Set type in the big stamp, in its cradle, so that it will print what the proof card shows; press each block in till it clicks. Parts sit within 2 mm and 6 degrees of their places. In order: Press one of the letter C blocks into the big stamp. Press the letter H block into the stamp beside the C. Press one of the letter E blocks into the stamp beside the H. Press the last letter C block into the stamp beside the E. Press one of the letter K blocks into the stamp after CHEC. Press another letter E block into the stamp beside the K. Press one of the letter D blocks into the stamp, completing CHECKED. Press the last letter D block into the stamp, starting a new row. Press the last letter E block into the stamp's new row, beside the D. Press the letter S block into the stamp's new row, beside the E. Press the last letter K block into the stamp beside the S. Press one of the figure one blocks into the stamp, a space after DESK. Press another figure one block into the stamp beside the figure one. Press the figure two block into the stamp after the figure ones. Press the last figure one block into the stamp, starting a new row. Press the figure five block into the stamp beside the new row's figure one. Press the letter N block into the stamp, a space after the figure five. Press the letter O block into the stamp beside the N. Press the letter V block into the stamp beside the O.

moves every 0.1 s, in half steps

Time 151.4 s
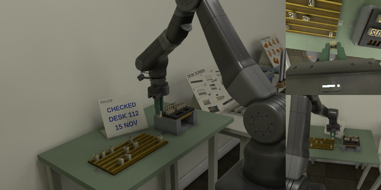C518 R513616554500600500555500584019e543496490

R574482586500600500500
R574486586500600500500
R576490587500602500500
R574494586501602498500
R573500584501600498500
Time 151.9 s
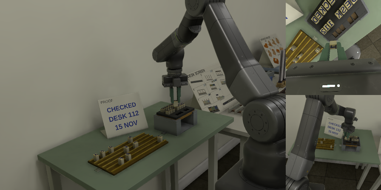C518 R533614577500600500600500506019e552501502

R571504580501598498500
R563510571500594500500
R551516558502586501500
R533526538503564500500
R520530519501540498500
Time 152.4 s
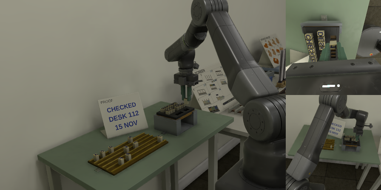C518 R547619593500600500578500437019e558510515

R508526506500520500500
R503518500
R500508497
R500502497
hold
hold
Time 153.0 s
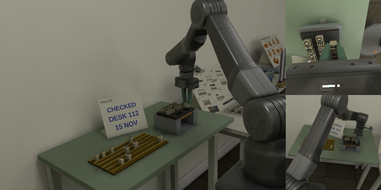C518 R547623594500600500574500433019e558512517

hold
hold
R498498496
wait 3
R501506496
R501514496
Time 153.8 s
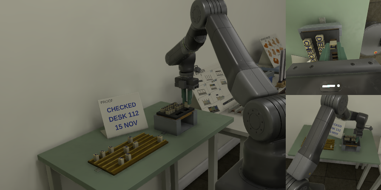C518 R547623593500600500574500433019e558513517

R501514498
R501510498
R500508497
R500510497
R500512497
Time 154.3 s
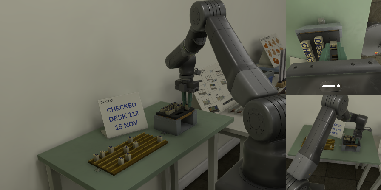C518 R547627593500600500574500433019e557514518

R500514497
R500516497
R500516497
R500516497
hold
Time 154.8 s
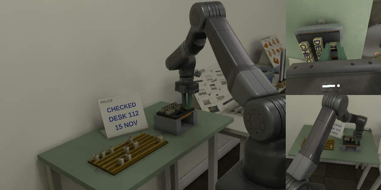C518 R547628594500600500574500433019e557515519

hold
R500508497500500500510
R500502497500500500508
R500500497
hold
hold
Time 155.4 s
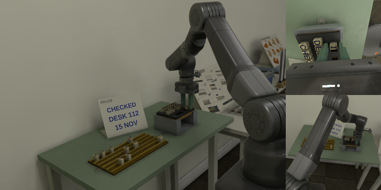C518 R547629594500600500574500433027e557515519

hold
hold
hold
R500488497
R500476497
R495462491
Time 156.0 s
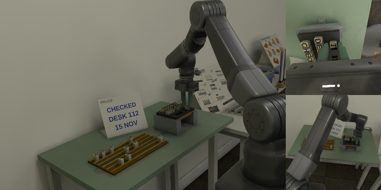C518 R547626593500600500574500433027e557514518

R484454482
R463456464
R440468444
R421484426
R409494416
